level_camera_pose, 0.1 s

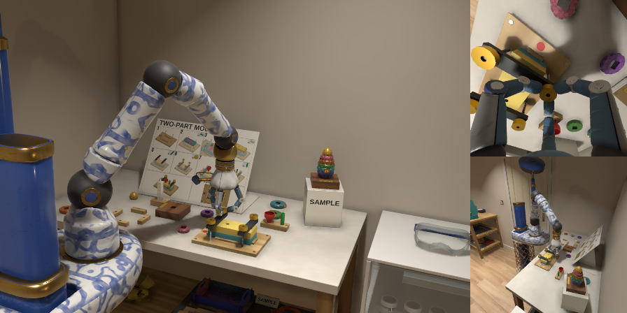R -13 642 1491, -1 100 0, 28 1 96, 21, tips 0 -19 131, 16 8 131, -16 10 131. Base. Camera 708, 1 29 96, 100 -4 0
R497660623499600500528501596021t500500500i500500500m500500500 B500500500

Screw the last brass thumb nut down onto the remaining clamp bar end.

R497660622500600500570500571006t500504497i492497495m507495496
